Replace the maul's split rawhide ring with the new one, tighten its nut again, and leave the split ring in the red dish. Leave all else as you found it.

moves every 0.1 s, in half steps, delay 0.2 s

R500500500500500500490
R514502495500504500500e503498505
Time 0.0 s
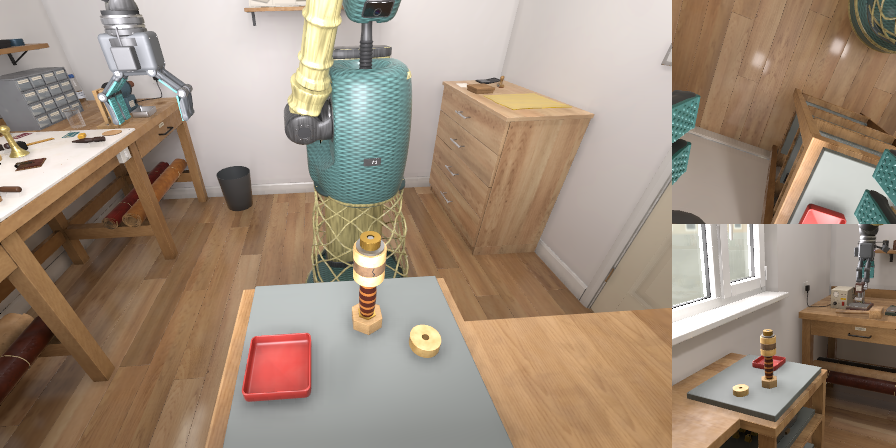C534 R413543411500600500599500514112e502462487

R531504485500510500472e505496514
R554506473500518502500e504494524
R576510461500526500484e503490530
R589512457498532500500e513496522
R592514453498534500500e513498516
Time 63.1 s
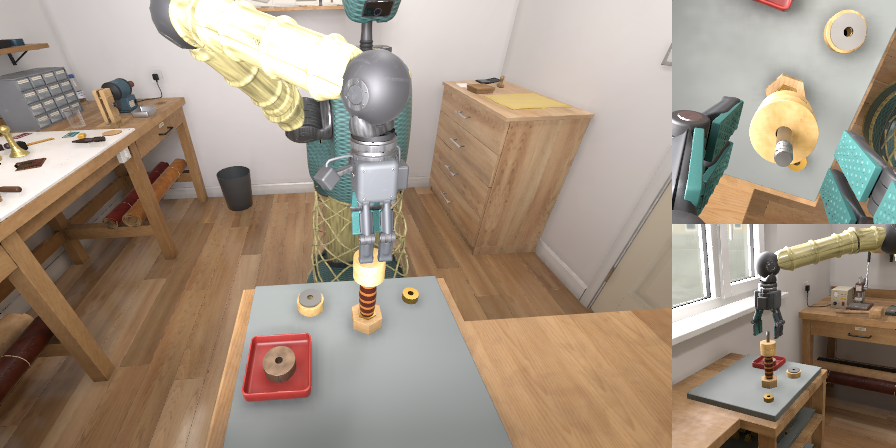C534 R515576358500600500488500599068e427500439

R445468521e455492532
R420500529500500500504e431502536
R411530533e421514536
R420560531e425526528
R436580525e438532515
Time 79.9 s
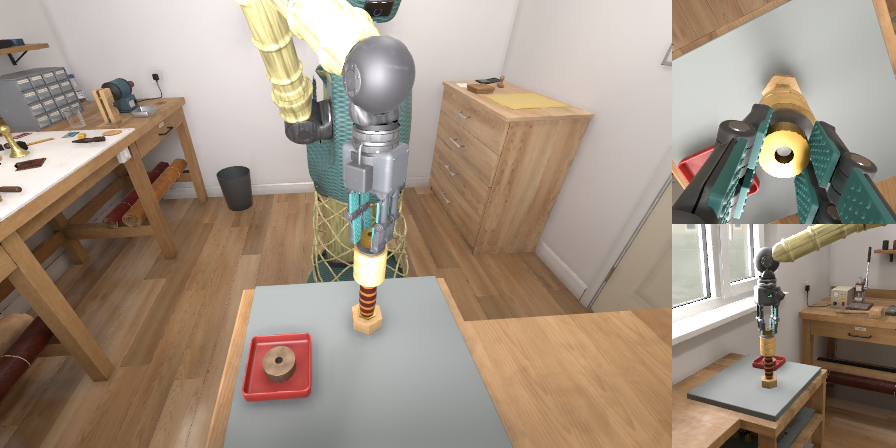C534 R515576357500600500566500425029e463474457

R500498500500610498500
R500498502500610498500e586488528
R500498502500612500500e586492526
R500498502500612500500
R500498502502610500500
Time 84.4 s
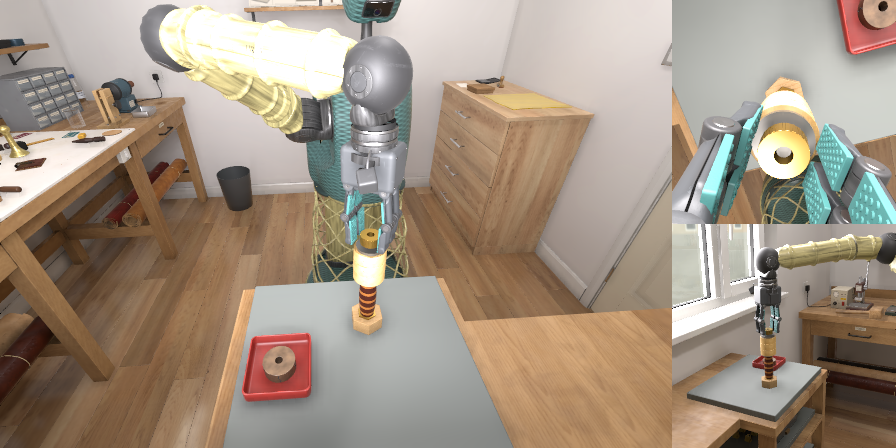C534 R516576358499600500404499527042e420514432

R501500502500396500500
R500500500500396502500e491532485
R502498500500426502500
R502500500500468500500
hold
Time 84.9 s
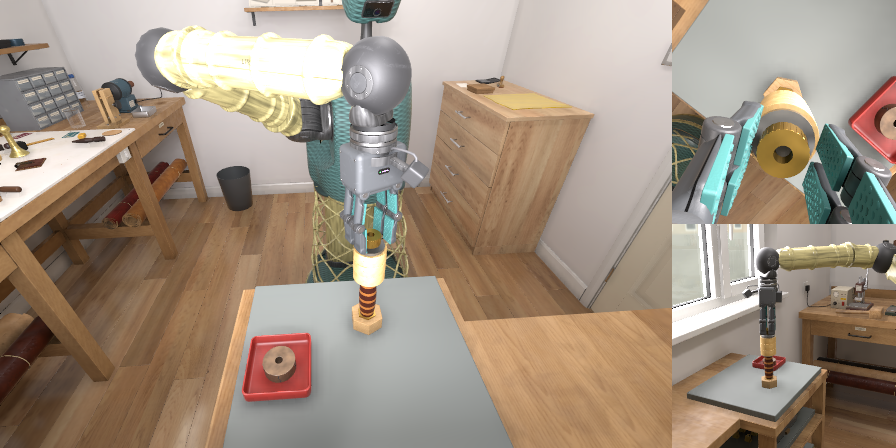C534 R516576358500600500423500436042e417522428

R500500500500500500460
R500500500500500500460
R502500500500502500461
hold
hold
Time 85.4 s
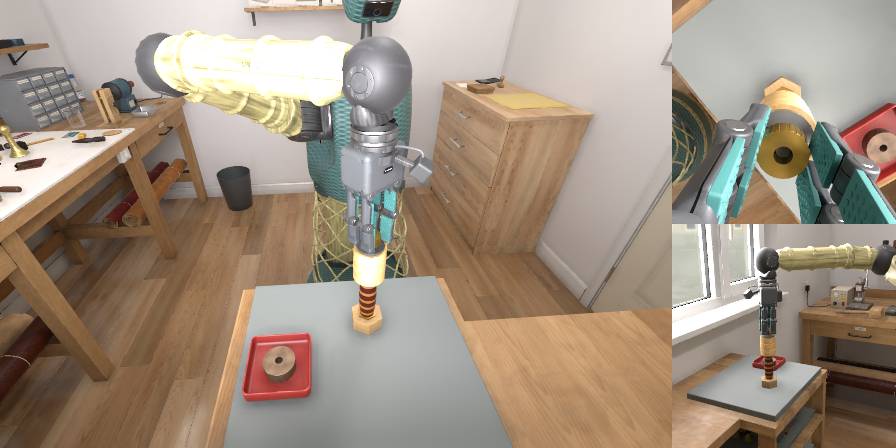C534 R516576357500600500428500431031e417522428

R500500500500530500500
R500500502500574500500e504482507
R501500502500600498500
R502500500500606498500
R502500500502606499500e513470514
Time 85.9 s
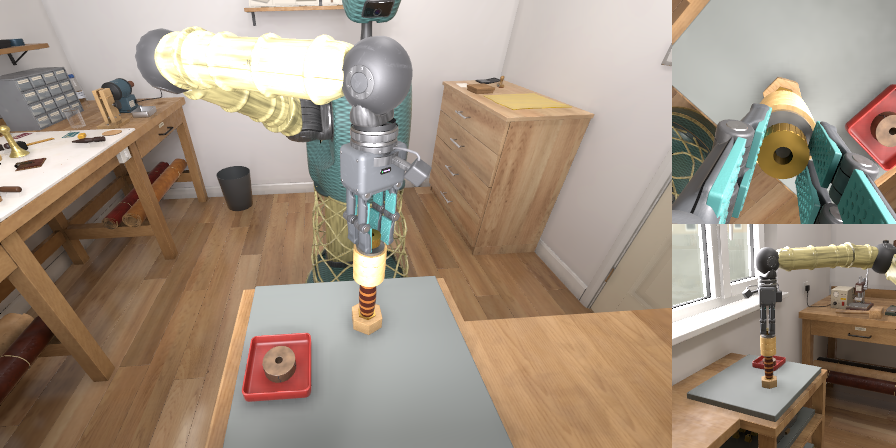C534 R516576358499600500408499462031e418518430

R502500500501604496500
R502500500501606496500e510470517
R501500502500606498500
R502500500500606498500e514466518
R502500500500608498500
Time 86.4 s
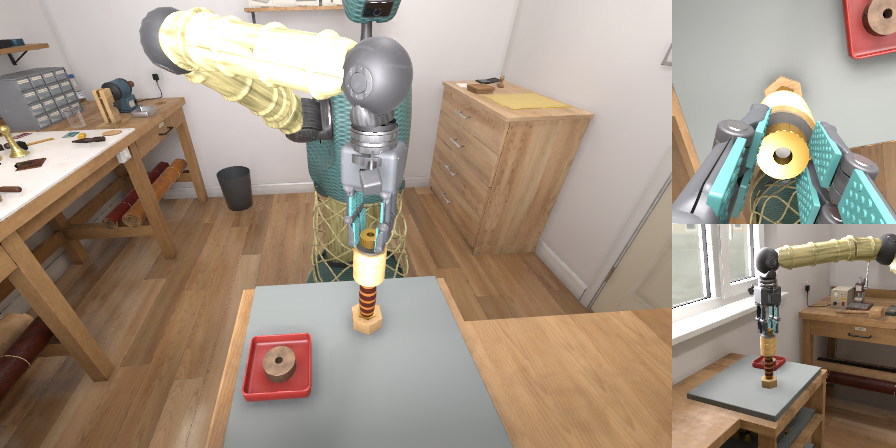C534 R516576358499600500418499557031e423509434

R502500500500610498500e518464519
R502500500500610498500
R502500500500610498500
R502500500500610498500e529460524
R502498500500610498500
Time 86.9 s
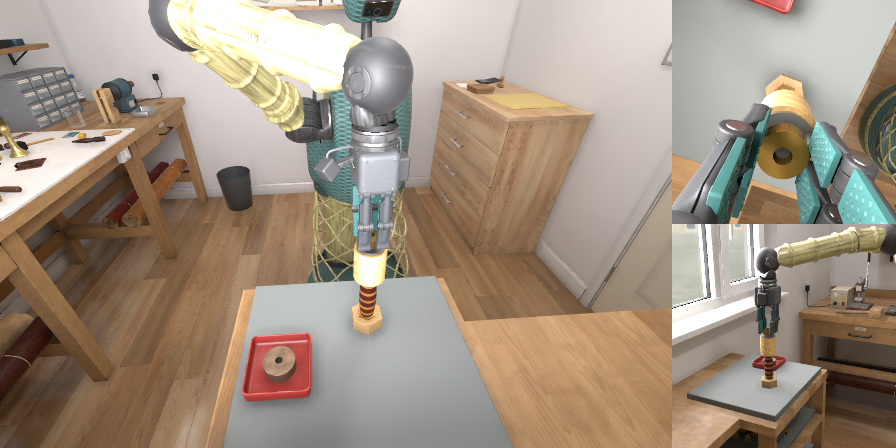C534 R515577358499600500506500600031e429498440

R502498500500612498500e537460524
R502498500500612498500
R502498500501610496500
R502498500501610496500e547460526
R502498500501610496500
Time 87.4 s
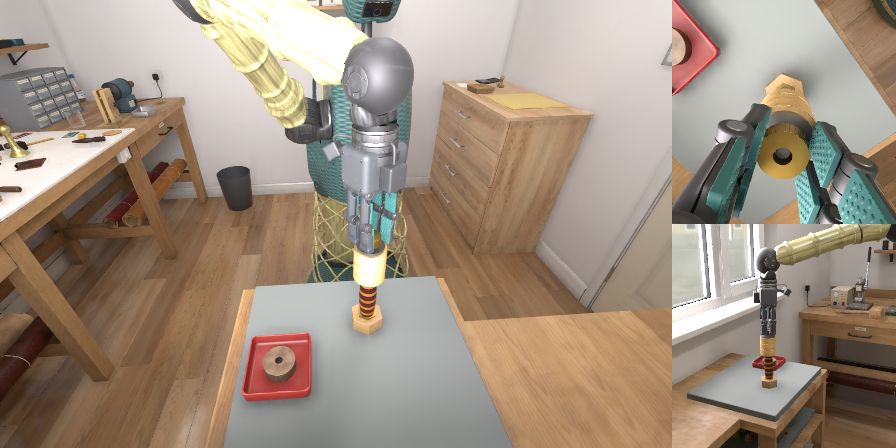C534 R515577358499600500589501545031e440486447

R500498500501610496500
R502498500501610496500e561464528
R502498500500612498500
R500498498500612498500e569470528
R500498500500610498500
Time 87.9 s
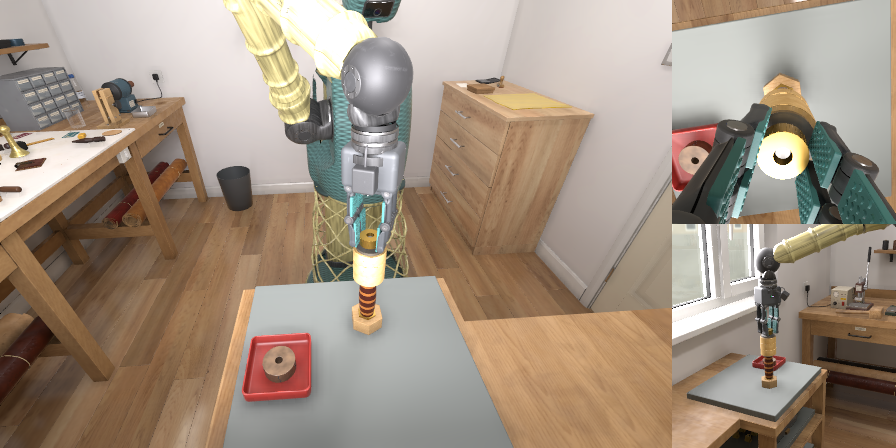C534 R515577358500600500584501445031e457476455

R500498500500610498500e578476528
R500498500500610500500
R502498500500610500500e586486526
R500498502500610500500
R500498502500610500500
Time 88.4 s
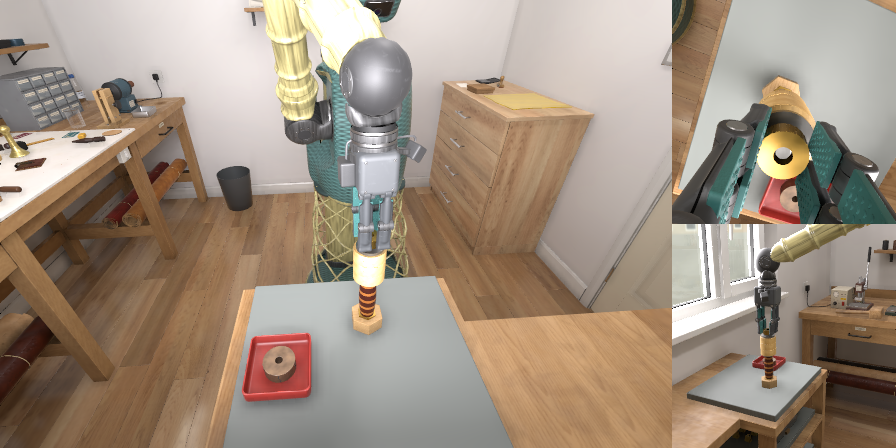C534 R515577357500600500495500400031e478470462

R500498502502610499500e588502518
R501500502502610499500
R501500502502594499500e573510512
R501498502502550500500
hold
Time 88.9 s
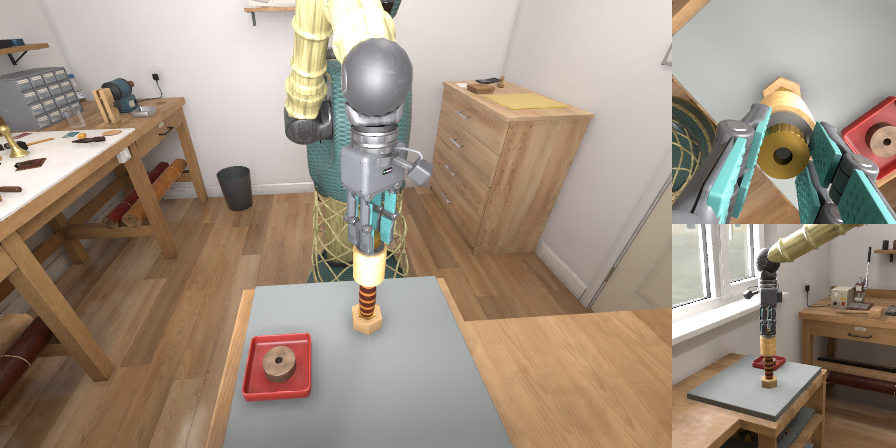C534 R515576357500600499412500453031e502471468

hold
hold
R502498500500500500500
R502498500500500500511
hold
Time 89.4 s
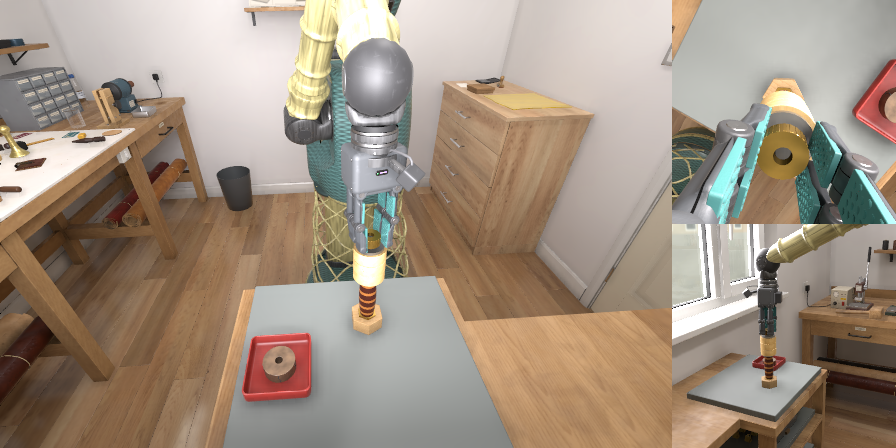C534 R515576357500600500406500465031e503471468

hold
hold
R500500500500498500500
R500500500500464500500
R500500502500418500500e431492487
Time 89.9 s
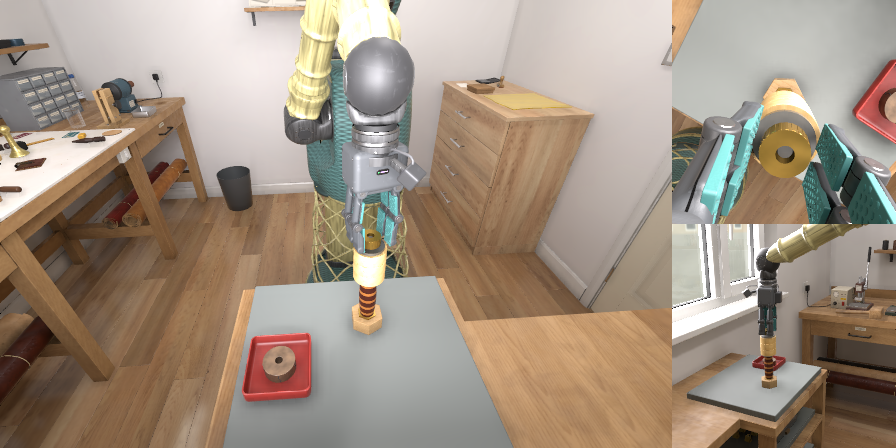C534 R515576357500600500406500465042e503471468

R498500501500394502500
R498498500500390502500e406496478
R502498499500390500500
R502500499500390500500
R500500500500390502500e413512476
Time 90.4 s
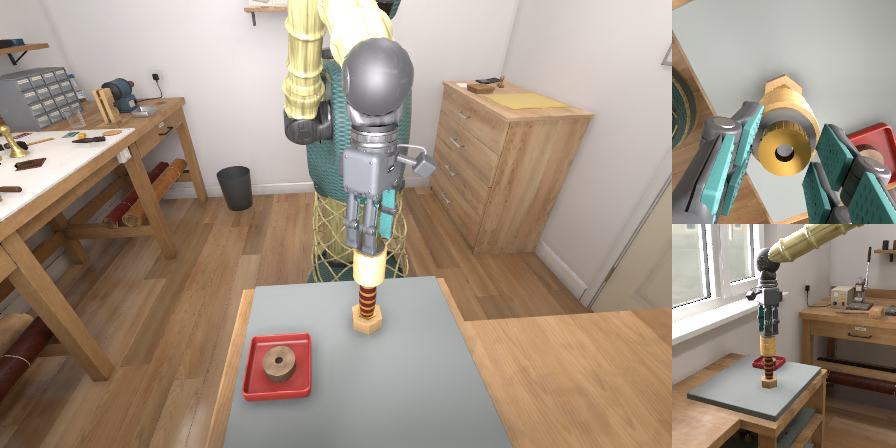C534 R515576357499600500471500404042e481470463

R501500502500390502500
R500500502500390500500
R500500500500390500500e417528471
R500500500500390500500
R500500500500390500500e425536471
